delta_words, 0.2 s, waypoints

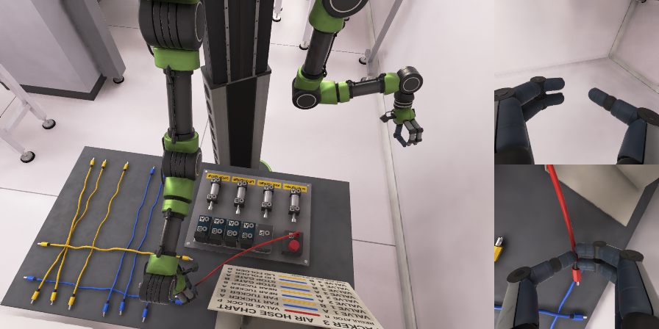R -162 1020 116, 35 92 -18, 39 -31 -87, 0, tips 0 -9 130, 12 7 132, -12 7 131. L 609 829 577, 18 47 -86, 3 88 48, 31, tips 0 24 129, 12 -24 130, -12 -24 130. Base. Camera 1073, 2 86 51, 100 -2 0

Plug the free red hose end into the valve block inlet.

R right 8 up 29 away 17 tipnear 7 cw 12 tipright 13t500505497i500496498m500497498 L right 0 tipaway 0 open 1t500500500i500500500m500500500
